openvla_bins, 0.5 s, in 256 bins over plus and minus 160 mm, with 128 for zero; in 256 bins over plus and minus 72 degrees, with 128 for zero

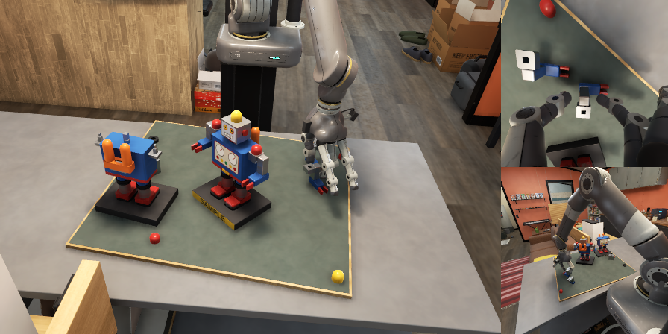R 185 -7 1141, -5 79 61, 42 57 -71, 45, tips 0 -36 176, 30 125 157, 0 33 178, -30 125 157. Base. Camera 752, 5 -80 -60

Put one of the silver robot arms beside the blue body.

127 136 134 128 128 128 41 128 129 128 128 128 128 128 127 128 128 128 128 128 128 128
